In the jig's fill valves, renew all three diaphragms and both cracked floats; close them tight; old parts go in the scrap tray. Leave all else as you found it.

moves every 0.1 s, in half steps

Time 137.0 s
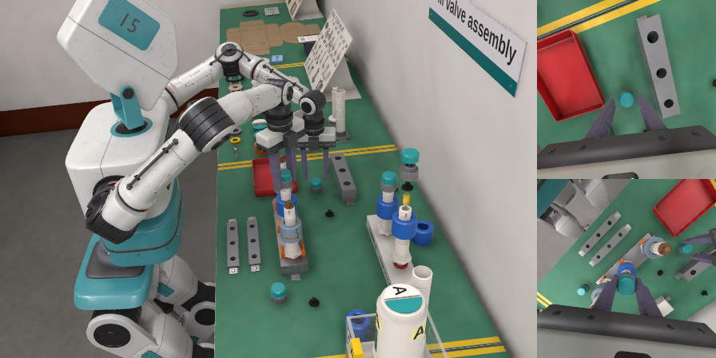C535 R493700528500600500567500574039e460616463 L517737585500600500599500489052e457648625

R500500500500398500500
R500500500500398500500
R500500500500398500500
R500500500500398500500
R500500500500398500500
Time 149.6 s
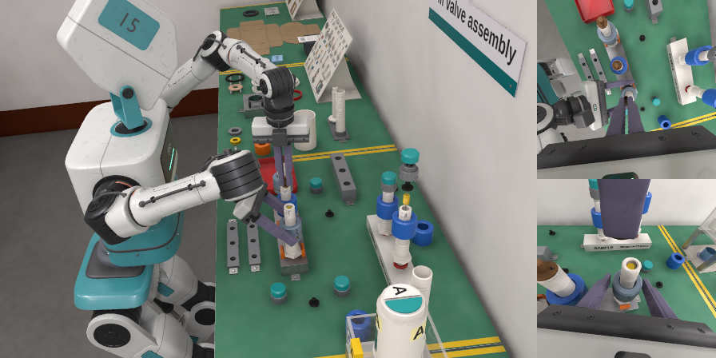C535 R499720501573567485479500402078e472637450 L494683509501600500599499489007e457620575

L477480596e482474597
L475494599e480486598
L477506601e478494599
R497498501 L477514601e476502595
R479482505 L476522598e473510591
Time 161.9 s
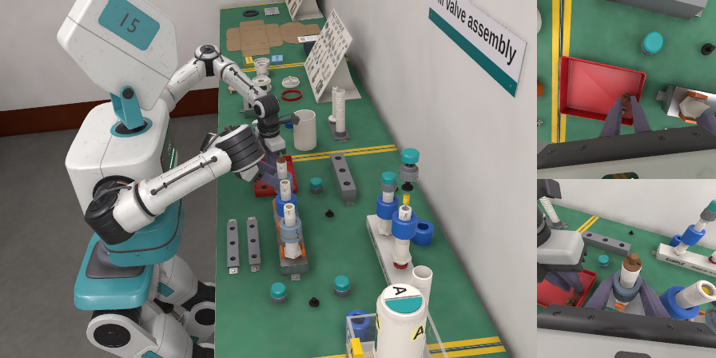C535 R496720555571567520528500404055e472640480 L484738589501600500541499409020e437654646

L503406485502500501507e501462491
L506408477e507462486
L507410469499500502506e513458477
L509412462e519460472
L509414455500500500500e524460465
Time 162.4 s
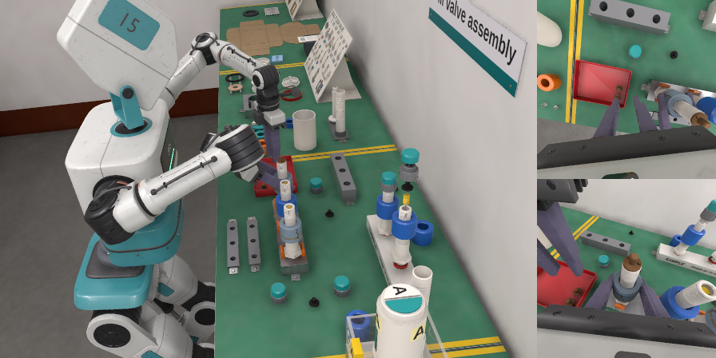C535 R496720555571567520527500404055e472640480 L486712582500600500540500409033e439643642

L512420448e528458459
L514424441e531458451
L514430437e533460445
L516440431e532462440
L519456423
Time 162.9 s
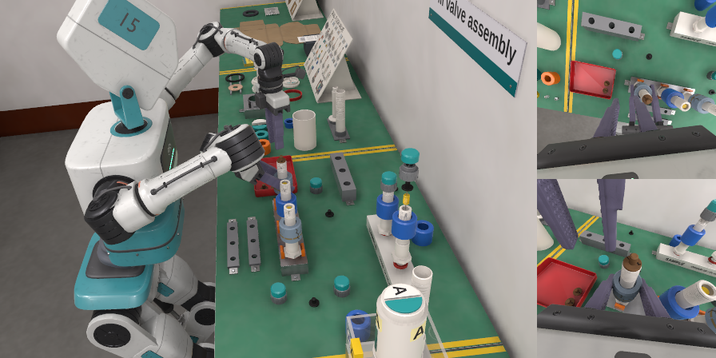C535 R496720556571567520527500404055e472640480 L489691565500600500541500409033e448632627

L515482433
L511514456
L505524479
L502514494
L501504498
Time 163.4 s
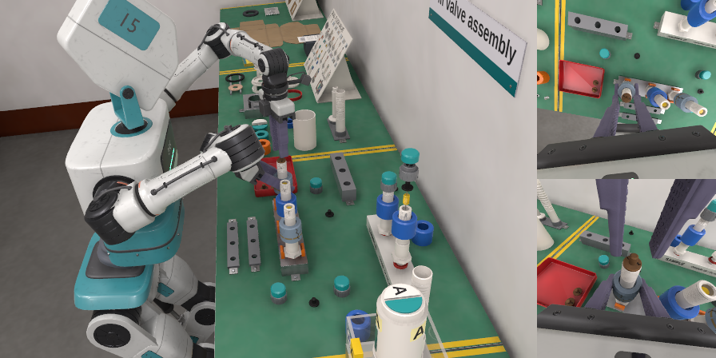C535 R496720555571567520528500404055e472640480 L492692554500600500540500409033e453630619

hold
hold
L500512500
L501524498
L501526498
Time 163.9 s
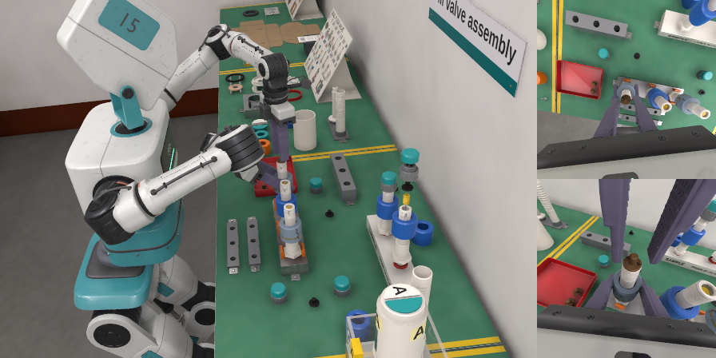C535 R496720555571567520528500404055e472640480 L492695554500600500540500409033e454632619

L500520500
L499510502
hold
hold
L500500500500500500474
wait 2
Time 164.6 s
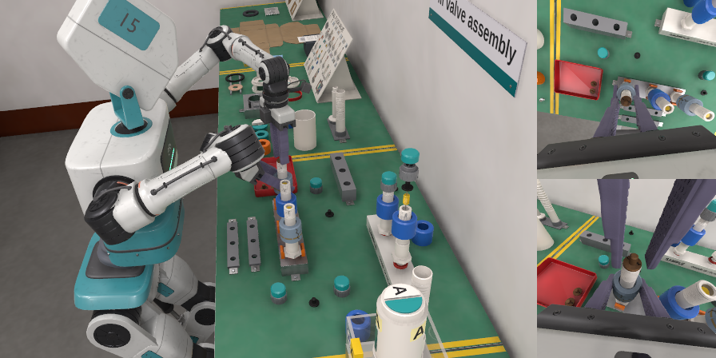C535 R496720555571567520528500404055e472640480 L492697554500600500540500409032e454633620

hold
hold
L500500500500500500496
hold
hold
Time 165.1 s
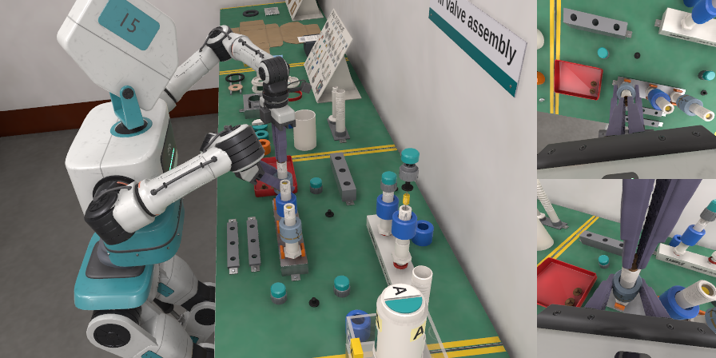C535 R496720555571567520527500404055e472640480 L492697554500600500540500409007e454633620

hold
L500494500
L500488500
L501482498
L501478498
L500476500
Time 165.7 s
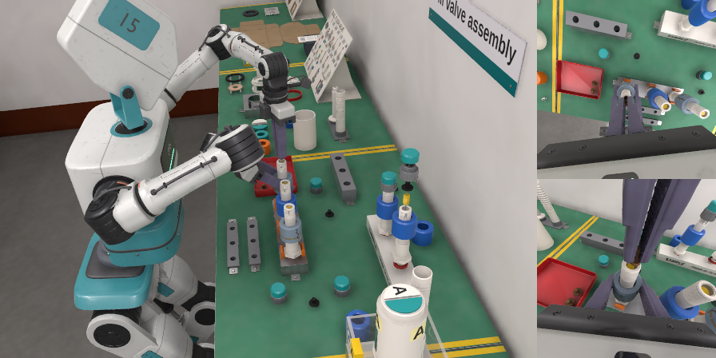C535 R496720555571567520528500404055e472640480 L492694554500600500540500409007e454632619

L500480500
L500488500e496488495
hold
hold
hold
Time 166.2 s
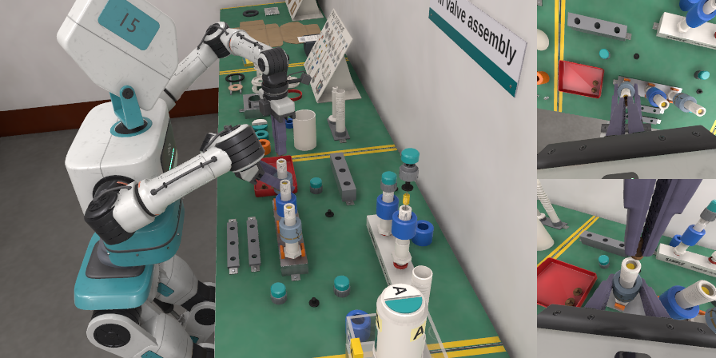C535 R496720555571567520528500404055e472640480 L492691554500600500540500409007e453630619

R500500500500500500523 L500496517
L501498537
L502520560
L502550574
L501566576
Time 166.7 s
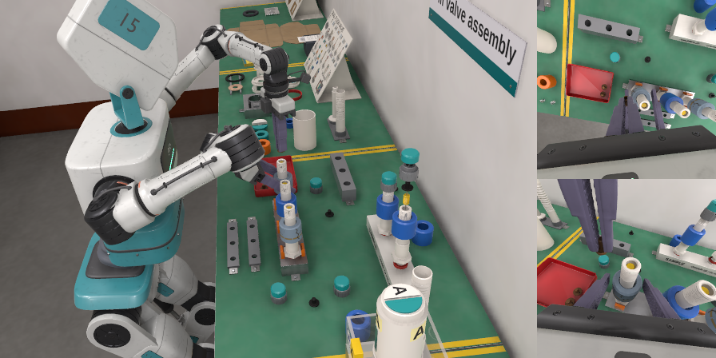C535 R496720556571567520528500404078e472640480 L492698569500600500540499409007e449635628

L500572570e475538551
L502578564e476536542
R497498501 L502582560
R482482495 L501586554
R464466489 L501588547
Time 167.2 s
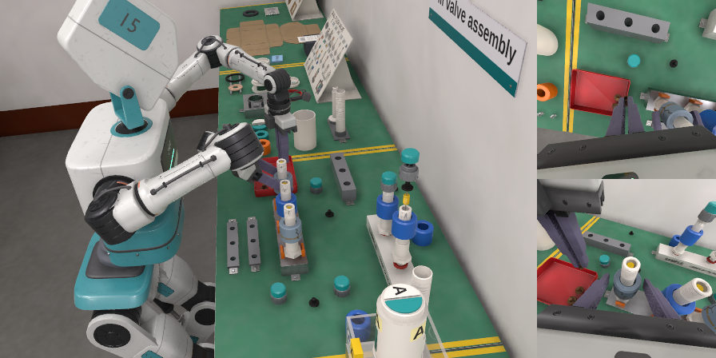C535 R493717555571567520528500404078e472639480 L493721585500600500540500409007e443646640

R458462488 L500592534
R464466489 L500592524e499532509
R480480494 L500584514e502524504
L501568503
R500500500 L501548498
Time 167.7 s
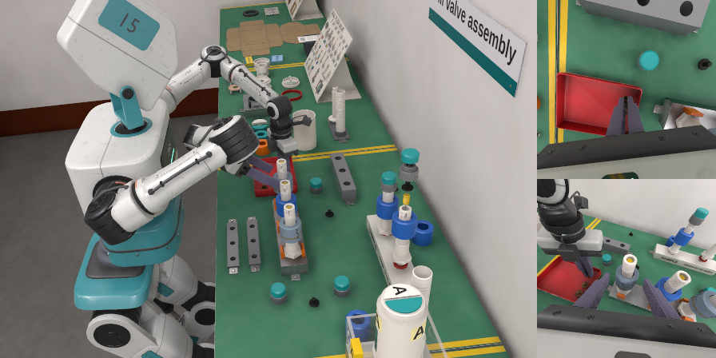C535 R487712553571567520528500404078e470634479 L493743590500600500540500408007e443655643

R500500500 L500530500500500500514
L500514500
L500504500
hold
hold
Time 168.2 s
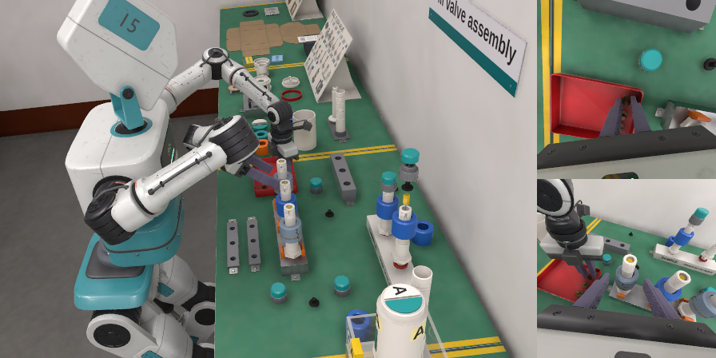C535 R486712553571567520527500404078e470634479 L493746590500600500540500408021e443657642

hold
L500496500
L501468498
L503438492498498503500
L514420473497496508500
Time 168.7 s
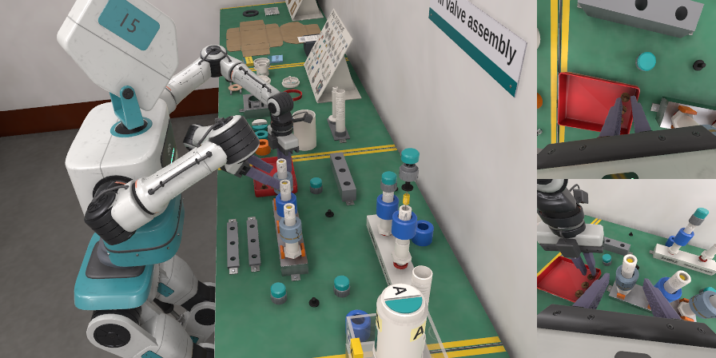C535 R486712553571567520528500404078e470634479 L494737589498600499541500409021e443655642

L525416454496496512516e537464460
L532420440494496513500e546462447
L535426432494494513530
L535434425494494513500
L534438419495494511515
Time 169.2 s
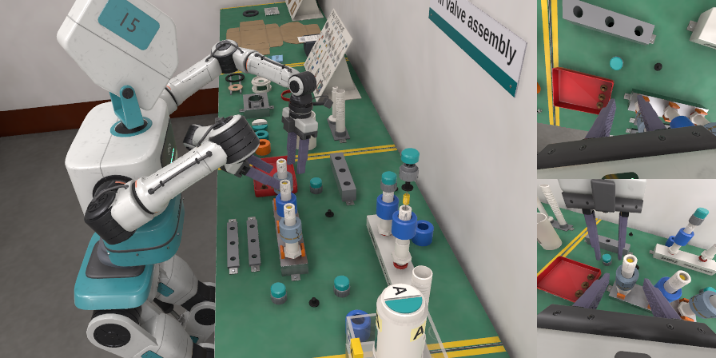C535 R486712553571567520527500404078e470634479 L503716570486599493546500411061e455646627

L529442416495494511500
L523444411492494512513
L518448408492494512500e534484416
L513452404493496510500e529484413
L504456400493496510500e522490416
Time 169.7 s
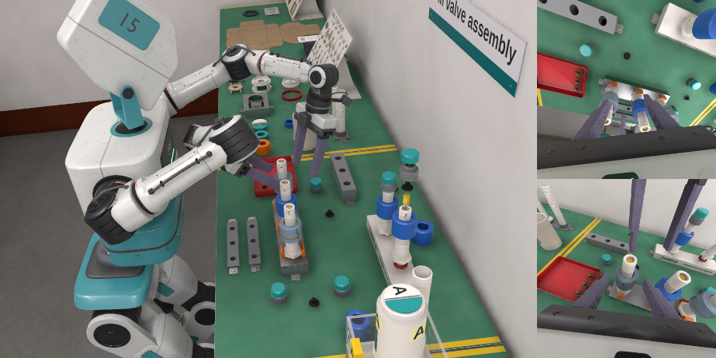C535 R486712553571567520527500404078e470634479 L508701544476596486550500413079e466642604

L492462399492494512500e517494419
L485468399493494510500
L476474398493494510500
L467486397492494512500
L462500401490494510500
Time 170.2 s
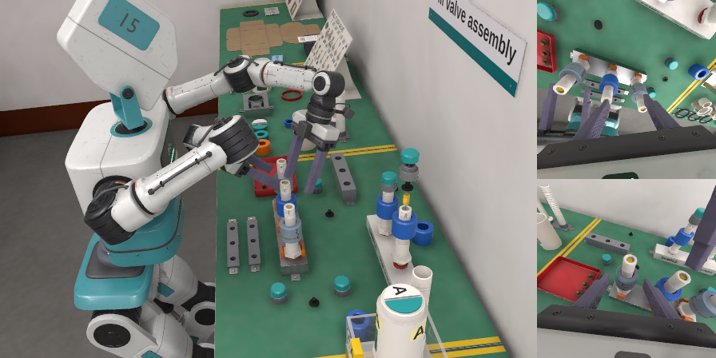C535 R486712553571567520527500404078e470634479 L501694516466592478555500416079e469643582

L459524408490494510500e505516465
L460544421492494512500
L472558446493496510500
L487560474493496507500
L496536492
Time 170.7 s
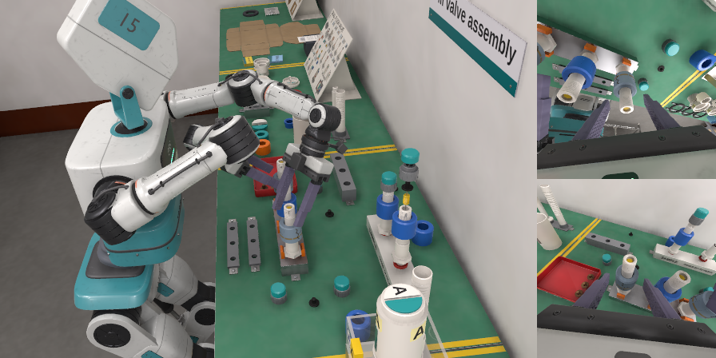C535 R486712553571567520528500404078e470634479 L493706500460587471558500419079e471651576

L498510499
hold
L502500501
L502504501
L500520500
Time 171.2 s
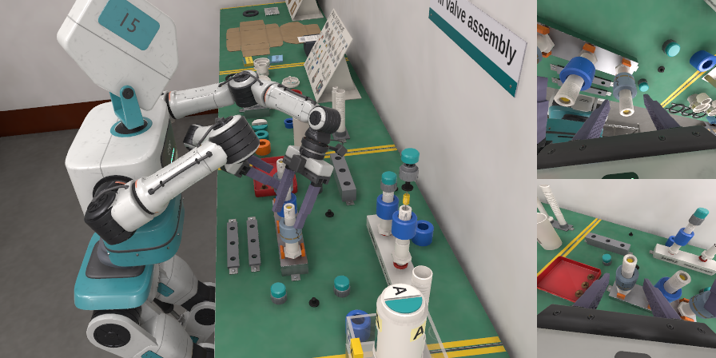C535 R486712553571567520528500404078e470634479 L493708500460587470559500419079e471652577

L500538500
L502542501
L502534501
L500518500e501502498
hold
